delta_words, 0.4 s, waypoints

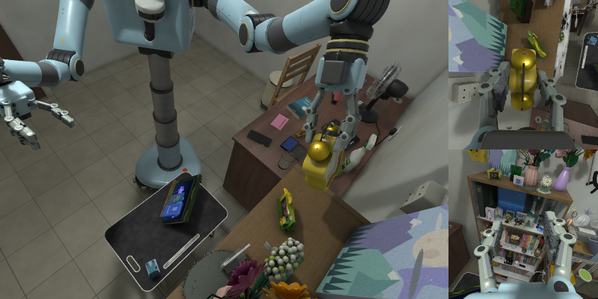R -307 434 316, 83 10 -55, -53 -20 -82, 64. L 230 334 265, -1 79 -61, -70 43 57, 42. Camera 1898, 10 82 57, 99 -12 0

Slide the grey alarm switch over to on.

R right 0 L right 20 down 59 near 22 cw 4 tipright 3 close 10
